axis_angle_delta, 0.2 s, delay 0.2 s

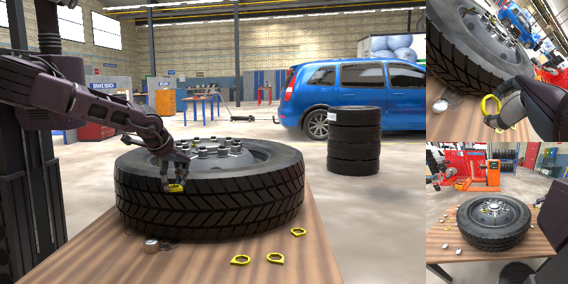R 473 -161 203, 1 -1 -100, 39 92 0, 37, tips 13 14 105, 20 63 105, 6 64 105, -8 35 48, -18 35 43. Base. Camera 739 -995 463, -18 97 -17, 98 18 -3

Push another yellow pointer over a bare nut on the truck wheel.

position: -1.8 6.5 4.7; rotation: -0.04 0.01 1.00 1.2; gripper: 2.2; thumb: 0.1 0.8 -0.1; index: 0.0 -0.5 0.0; middle: 0.0 -0.4 -0.1; ring: 0.0 -0.1 0.1; little: 0.0 0.0 0.0
base: 0.0 0.0 0.0
